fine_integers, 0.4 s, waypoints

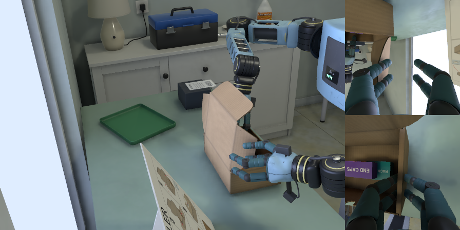R 409 -109 52, 26 22 -94, 4 -98 -21, 3, tips 19 -10 130, 19 9 130, -19 9 130, -19 -11 130. L 507 169 155, 58 -79 -19, 81 59 3, 44, tips 19 31 131, 19 -30 131, -19 -28 131, -19 31 131. Base. Camera 825 836 661, -20 -87 -46, -97 25 -6
40881,-10934,5164,-28972,-192,-3860,322,1882,-1041,12965,1857,902,12989,-1857,876,13043,-1857,-1055,13043,50745,16870,15526,8381,15983,-6606,4448,1852,3055,13123,1857,-3012,13084,-1857,-2818,13068,-1857,3085,13099,0,0,0

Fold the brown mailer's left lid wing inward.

40876,-10833,4858,-28924,-198,-3869,0,1866,1228,11690,1857,-2443,10617,-1857,-2536,10739,-1857,2523,10547,49733,12889,15442,11854,14486,-9217,4474,1852,3036,13120,1857,-3053,13089,-1857,-3409,13191,-1857,3088,13092,-3,-1,0
